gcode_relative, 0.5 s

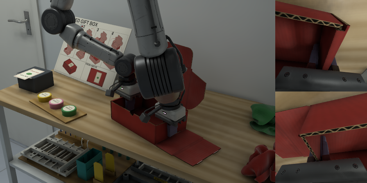R 231 -130 876, 10 4 -99, -40 92 0, 3. L 139 86 879, 0 0 -100, -40 92 0, 15. Base. Camera -171 -1025 1472, 27 87 -42, 95 -30 0

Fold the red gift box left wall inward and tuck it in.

T1 G91 G1 X0.0 Y0.0 Z0.0 A0.0 B0.0 C0.0 S0.0
T2 G91 G1 X-0.4 Y0.2 Z6.6
